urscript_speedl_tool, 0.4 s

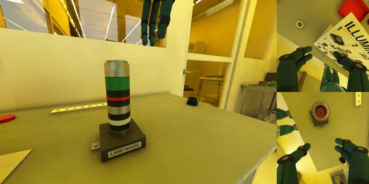R 38 -84 247, -3 100 9, -20 -9 98, 65, tips 0 -42 146, 12 40 146, -12 40 147. L -597 -49 -66, -5 99 12, 52 -8 85, 55, tips 0 37 145, 12 -36 146, -12 -36 146. Base. Camera 198, 0 22 98, 100 0 0

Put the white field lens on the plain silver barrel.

speedl(in_tool([-0.125, -0.011, -0.029, -0.12, -0.03, -1.36]), a=5) # right
rq_move(122) # right
set_thumb([0.000, 0.000, 0.000]) # right
set_index([0.000, 0.000, 0.000]) # right
set_middle([0.000, 0.000, 0.000]) # right
speedl(in_tool([0.100, -0.145, 0.103, 0.08, -0.09, -0.59]), a=5) # left
rq_move(142) # left
set_thumb([0.000, 0.000, 0.000]) # left
set_index([0.000, 0.000, 0.000]) # left
set_middle([0.000, 0.000, 0.000]) # left
set_base([0.000, 0.000, 0.000])
